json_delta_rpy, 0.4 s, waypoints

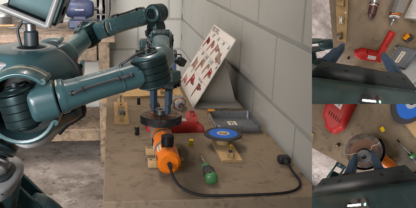R 376 141 916, 1 1 -100, 82 -58 0, 38. L 363 385 966, -1 -1 -100, 100 6 -1, 110. Base. Camera 337 -1363 1367, 2 96 -28, 100 -1 1

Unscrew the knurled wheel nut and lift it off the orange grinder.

{"right": {"position": {"x": -0.8, "y": 0.8, "z": 2.9}, "rotation": {"roll": -0.6, "pitch": -0.4, "yaw": -12.2}, "grip": 0.49}, "left": {"position": {"x": -0.4, "y": -0.2, "z": 0.3}}}
